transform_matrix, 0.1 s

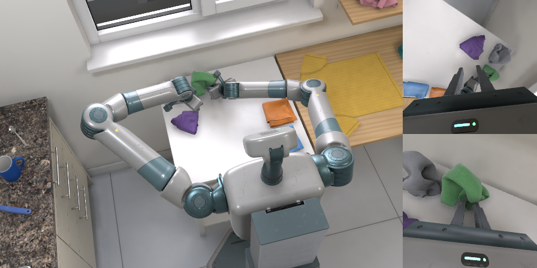R 787 45 797, 68 23 -70, 32 -95 0, 24. L 574 171 981, 31 -15 -94, 79 58 17, 40. Base. Camera -530 254 2536, 52 -5 -85, -22 -97 -8
right matrix: 0.660 0.324 0.678 0.787 0.226 -0.946 0.232 0.045 0.716 0.001 -0.698 0.797; gripper: 0.024
left matrix: -0.521 0.794 0.313 0.574 0.799 0.583 -0.149 0.171 -0.301 0.173 -0.938 0.981; gripper: 0.040
base: 0.000 0.000 0.000

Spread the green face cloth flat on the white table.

right matrix: 0.661 0.324 0.677 0.788 0.227 -0.946 0.231 0.045 0.715 0.001 -0.699 0.796; gripper: 0.018
left matrix: -0.522 0.794 0.313 0.574 0.799 0.583 -0.149 0.171 -0.301 0.172 -0.938 0.981
